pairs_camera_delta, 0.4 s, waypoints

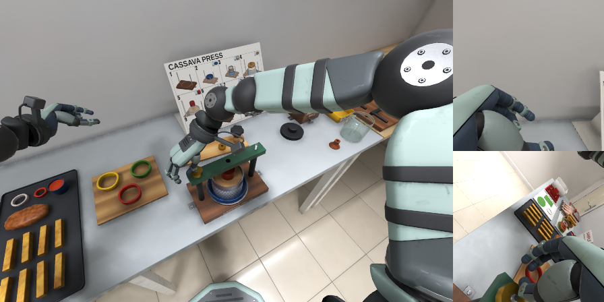R -95 58 498, -3 65 76, -89 34 -32, 18, tips 9 40 100, 20 70 105, 5 70 105, -8 34 55. L -351 -89 507, 61 -5 79, 66 59 -47, 20, tips 13 -17 105, 13 -62 106, 6 -36 62, -8 -34 55. Base. Head -5 50. Camera 606, 1 -64 -77

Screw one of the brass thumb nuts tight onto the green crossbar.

R: position x=+18 y=-15 z=-1 rotation rx=-0.1 ry=+1.6 rz=+0.4 grip=+55 thumb thumb_x=+13 thumb_y=-54 thumb_z=+1 index index_x=+0 index_y=+0 index_z=+0 middle middle_x=+0 middle_y=+0 middle_z=+0 ring ring_x=+0 ring_y=+0 ring_z=+0 | L: position x=+6 y=-2 z=+1 rotation rx=-0.1 ry=-0.2 rz=+0.1 thumb thumb_x=+0 thumb_y=+0 thumb_z=+0 index index_x=+0 index_y=+0 index_z=+0 middle middle_x=+0 middle_y=+0 middle_z=-1 ring ring_x=+0 ring_y=+0 ring_z=-1 | base forward=+0 left=+0 turn_left=-0.2 | head pan=+0.1 tilt=+0.0
